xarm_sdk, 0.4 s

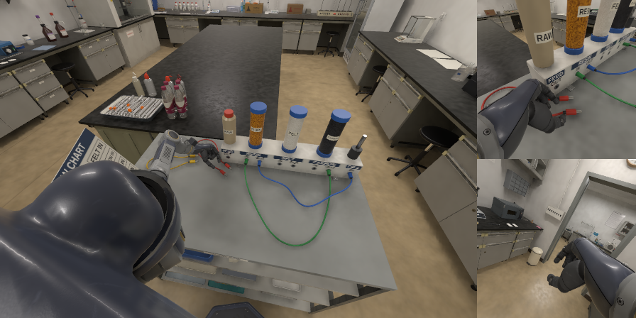R 198 -540 262, -11 -54 -84, -56 -66 50, 15, tips 15 26 124, 15 69 126, 7 43 74, -10 40 66, -22 39 59. L 486 505 52, 7 -54 -84, -99 -12 0, 16, tips 15 -25 125, 15 -68 125, 6 -44 75, -10 -41 66, -22 -40 60. Base. Head 39 46. Camera 95 52 693, 54 44 -72, 63 -78 0
right.set_servo_cartesian([197.7, -540.0, 261.6, 149.2, -12.9, -32.4])
right.set_gripper_position(136)
right.move_thumb(15.1, 25.6, 124.1)
right.move_index(15.1, 68.6, 125.7)
right.move_middle(6.6, 43.3, 73.7)
right.move_ring(-9.8, 40.4, 66.0)
right.move_little(-21.5, 39.3, 59.4)
left.set_servo_cartesian([486.3, 505.5, 52.0, -179.7, -33.2, -83.1])
left.set_gripper_position(137)
left.move_thumb(15.0, -25.4, 124.6)
left.move_index(15.1, -68.3, 125.3)
left.move_middle(6.3, -43.6, 74.7)
left.move_ring(-9.8, -40.6, 65.8)
left.move_little(-21.6, -39.6, 59.6)
base.move(0.0, 0.0, 0.0)
head.move(38.9, 46.0)

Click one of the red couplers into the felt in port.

right.set_servo_cartesian([198.0, -540.1, 261.5, 149.2, -12.9, -32.4])
right.set_gripper_position(140)
right.move_thumb(15.0, 25.3, 124.9)
right.move_index(14.9, 69.1, 125.5)
right.move_middle(6.6, 43.5, 73.9)
right.move_ring(-9.8, 40.4, 66.2)
right.move_little(-21.5, 38.8, 59.7)
left.set_servo_cartesian([489.3, 486.3, 35.6, -180.1, -32.8, -82.3])
left.move_thumb(15.3, -25.5, 124.8)
left.move_index(14.9, -68.6, 125.3)
left.move_middle(5.9, -43.7, 73.9)
left.move_ring(-9.8, -40.2, 65.7)
left.move_little(-21.3, -38.7, 59.4)
base.move(-0.1, -0.1, 0.0)
